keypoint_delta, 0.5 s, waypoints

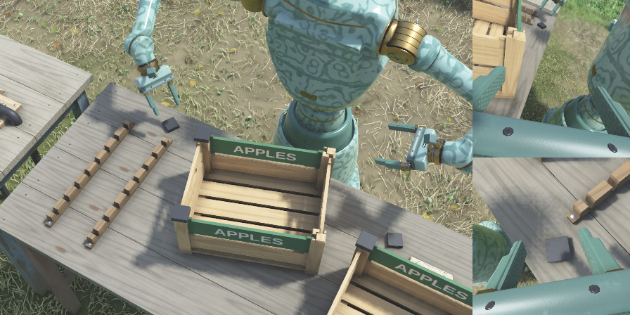R -249 1455 1212, 36 77 -52, -83 2 -55, 67. L 396 1323 959, -85 31 42, 41 -11 91, 110. Base. Camera 1553, -1 82 57, 100 2 0

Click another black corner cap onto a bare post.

R494508506501500503503500500 L500500499501500501500500502 B500500500
